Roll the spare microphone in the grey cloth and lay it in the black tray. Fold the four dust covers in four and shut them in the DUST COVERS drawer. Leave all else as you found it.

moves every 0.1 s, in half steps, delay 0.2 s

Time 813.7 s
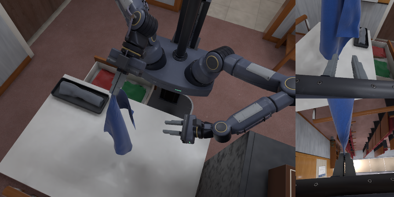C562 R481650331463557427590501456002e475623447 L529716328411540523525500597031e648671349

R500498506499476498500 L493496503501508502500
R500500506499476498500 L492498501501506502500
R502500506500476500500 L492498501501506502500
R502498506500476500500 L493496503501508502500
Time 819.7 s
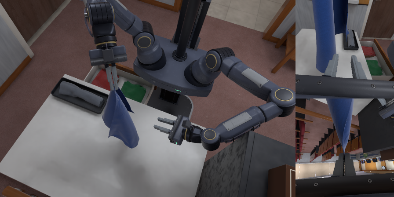C562 R482649334518558420598500522002e447641451 L520714332417536542545500589028e638676341

hold
hold
hold
hold
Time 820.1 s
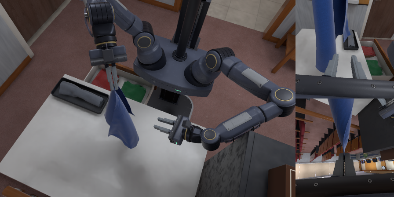C562 R482649334518558420598500522002e447641451 L520714332417536542545500589028e638676341

hold
hold
hold
hold
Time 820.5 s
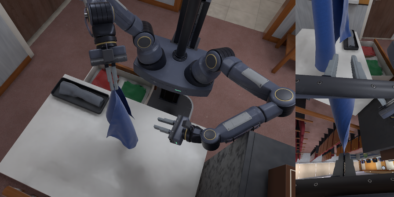C562 R482649334518558420598500522002e447641451 L520714332417536542545500589028e638676341

hold
hold
hold
hold
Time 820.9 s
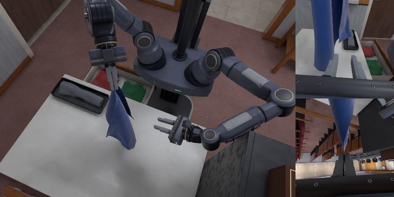C562 R482649334518558420598500522002e447641451 L520714332417536542545500589028e638676341

hold
hold
hold
hold
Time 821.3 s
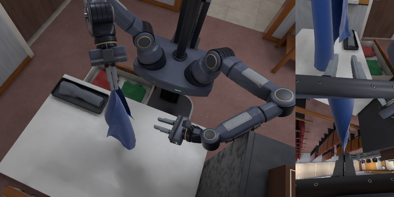C562 R482649334518558420598500522002e447641451 L520714332417536542545500589028e638676341

hold
hold
hold
hold
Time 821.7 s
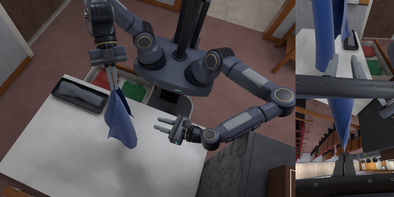C562 R482649334518558420598500522002e447641451 L520714332417536542545500589028e638676341

hold
hold
hold
hold
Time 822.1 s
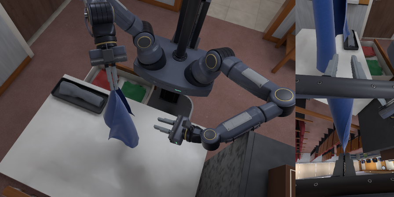C562 R482649334518558420598500522002e447641451 L520714332417536542545500589028e638676341

hold
hold
hold
hold
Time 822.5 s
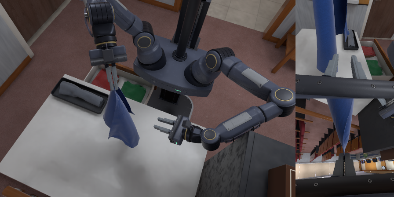C562 R482649334518558420598500522002e447641451 L520714332417536542545500589028e638676341

hold
hold
hold
hold
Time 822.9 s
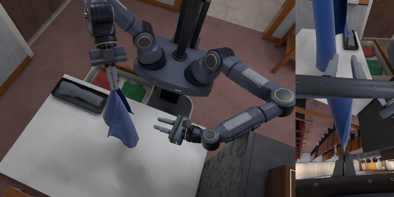C562 R482649334518558420598500522002e447641451 L520714332417536542545500589028e638676341

hold
Le492486501
Le481458507
Le475440512
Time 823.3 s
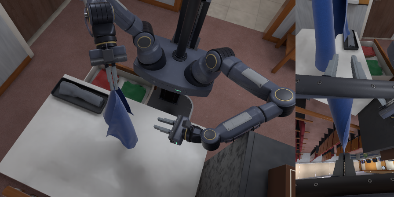C562 R482649334518558420598500522002e447641451 L521714332417536542545500589028e638676341

Le469438514
Le465440514
Le461442515
Le459446516
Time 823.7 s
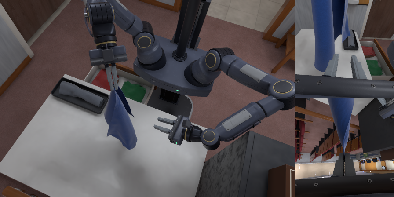C562 R482649334518558420598500522002e447641451 L520714332417536542545500589028e632663344

R501500502 Le455450515
Le453450516
Le453456516
Le451460517
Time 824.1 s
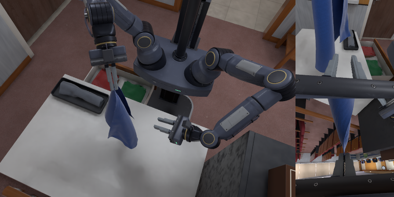C562 R481650334518558420598500522002e447641451 L520714332417536542545500589028e624652347

Le451464517
hold
hold
hold
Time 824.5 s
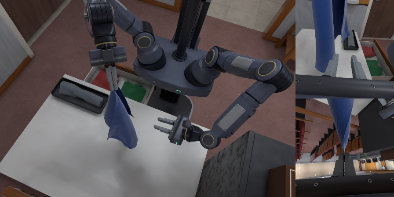C562 R481650334518558420598500522002e447641451 L520714332417536542545500589028e615645350

hold
hold
hold
hold
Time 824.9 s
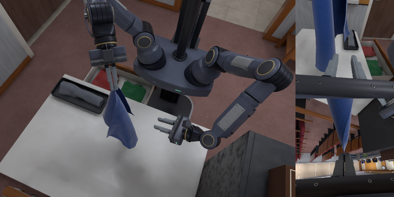C562 R481650334518558420598500522002e447641451 L520714332417537542545500589028e615646350

hold
hold
hold
hold
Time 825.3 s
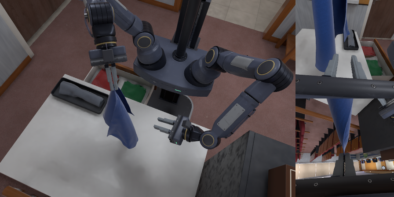C562 R481650334518558420598500522002e447641451 L520714332417537542545500589028e615646350

hold
hold
hold
hold
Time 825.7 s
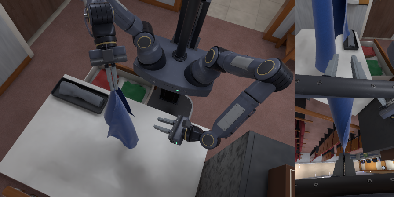C562 R481650334518558420598500522002e447641451 L520714332417537542545500589028e615646350

hold
hold
hold
hold
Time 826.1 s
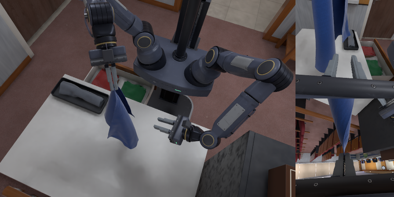C562 R481650334518558420598500522002e447641451 L520714332417537542545500589028e615646350

hold
hold
hold
hold
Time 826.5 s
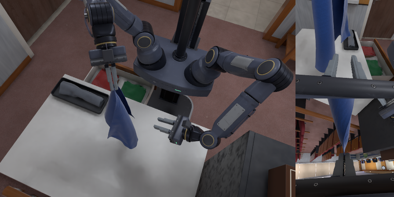C562 R481650334518558420598500522002e447641451 L520714332417537542545500589028e615646350

hold
hold
hold
hold
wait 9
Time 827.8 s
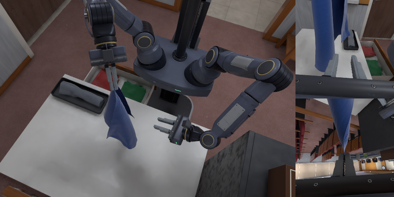C562 R481650334518558420598500522002e447641451 L520714332417537542545500589028e615646350

hold
hold
hold
hold
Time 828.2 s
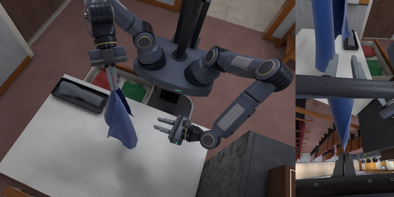C562 R481650334518558420598500522002e447641451 L520714332417537542545500589028e615646350

hold
hold
hold
hold
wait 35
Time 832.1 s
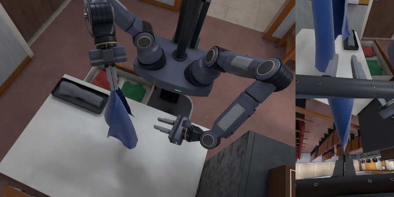C562 R481650334518558420598500522002e447641451 L520714332417537542545500589028e615646350

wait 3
L477502507501504502500
L451506512502508506497e464520473
L438510518503510507500
L443510520503510507500
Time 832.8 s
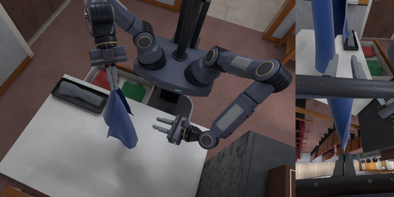C562 R482649334518558420598500522002e447641451 L516715333417535544547500588028e612648348

L448508520505510507500
L452508521504510505500
L457510521501506504500
L459510522
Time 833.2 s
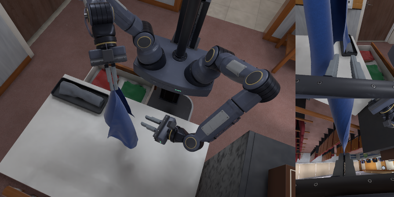C562 R481650334518558420598500522002e447641451 L505717337420530551554499584025e604653342

L462510523
L464510524
L470512527
L473512525
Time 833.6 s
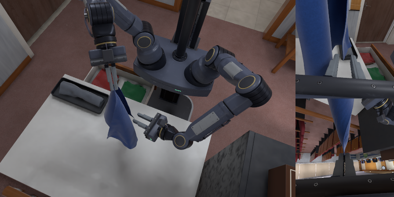C562 R481650334518558420598500522002e447641451 L496720341420529552555500584025e599656340

L485506517
hold
hold
hold
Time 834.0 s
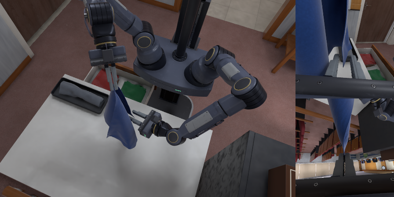C562 R481650334518558420598500522002e447641451 L492721344420529552555500584025e597657339

hold
hold
L503500501
L504500500
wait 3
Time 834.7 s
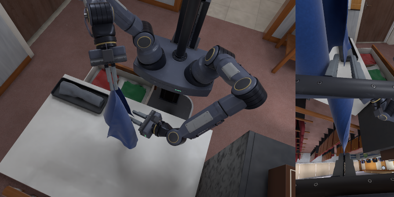C562 R481650334518558420598500522002e447641451 L493722344420529552554500584025e597657339

L503498501500500500475
hold
hold
hold
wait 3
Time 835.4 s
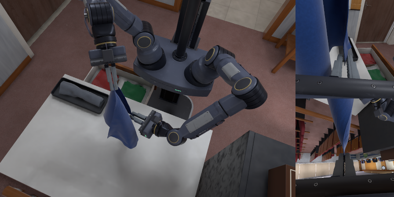C562 R481650334518558420598500522002e447641451 L493722344420529552554500584002e597657339

hold
hold
hold
R498492511504512500500e508492503 L507488502496498495500
R493486522508526499500e521482509 L515478501495498491500
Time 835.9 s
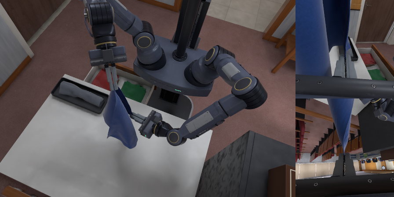C562 R481650334518558420598500522002e447641451 L493722344420529552554500584002e597657339

R492482529510532498500 L520470503493498488500
R492486529510532498500 L520472503493498488500
R489486528511532500500 L520472501491498488500
R489488528511532500500 L518472502493498488500
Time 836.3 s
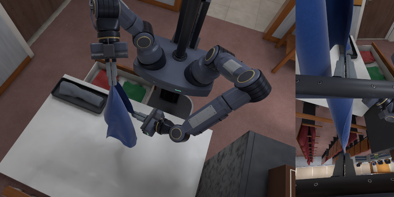C562 R479647339503562422600498503002e453636454 L496717344421537549553500585002e599649345

R487490528511532500500 L519472504493498488500
R487492528510532498500 L519472504493498488500
R487494528510532498500 L519472504492498490500
R488496530511532500500 L519470504494498490500
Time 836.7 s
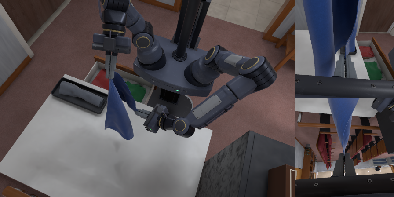C562 R477645344487568428598498480002e462630457 L500711344424547546552499586002e601642352

R486498531513534499500 L520470503493498488500
R486498531512532498500 L521472505493498488500
R486500531510532494500 L521472505490498487500
R486502531510532492500 L521472505490498485500
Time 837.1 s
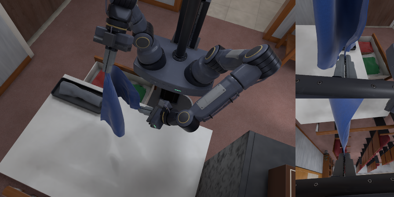C562 R474645349472574439591499458002e471625458 L503705345428555542550500586002e603636359

R486506531511532489500 L521470505491498482500
R484508532511532489500 L524470506491496482500
R483508532510532487500 L526470505491496482500
R484508532510530487500 L524472506491498482500
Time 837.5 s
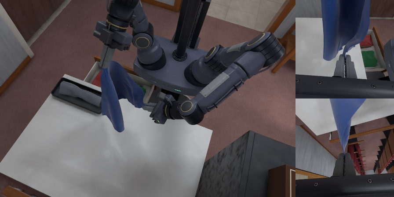C562 R470646355465580452579497438002e481622458 L508700345434566537548500587002e604630367

R483510532510532487500e538490492 L524470506491498482500
R484512532511530489500e532492490 L524470508491498482500
R484514532511532489500e530492488 L525470510489496483500
R484514532510532487500e533492485 L523470510489498483500
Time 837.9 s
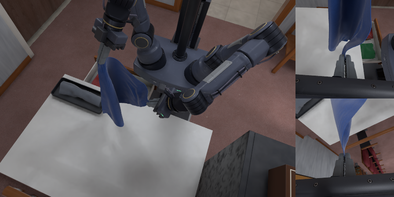C562 R467648361463586465563496423002e488620457 L513694346442575531547499588002e606627374

R486516531510532487500 L523470510491498482500
R486514531510530487500 L521472511491498482500
R490514530511530489500 L520472512491496482500
R493514531510532487500 L516472513491496482500
